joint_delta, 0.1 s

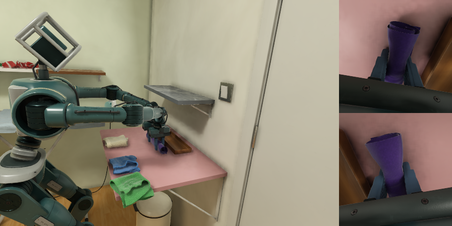R joints 90 13 -103 65 94 -77 -39, 566 -63 16, 5 -1 -100, -100 -1 -5, 27. L joints 89 13 -100 65 92 -78 -38, 564 60 15, 5 -1 -100, 100 0 5, 26. Torso joints 328. Base. Camera 182 -1000 490, 41 88 -26, 91 -40 7

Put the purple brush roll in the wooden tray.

R506509498524488509517495 L506509498524489508517495 B500500500
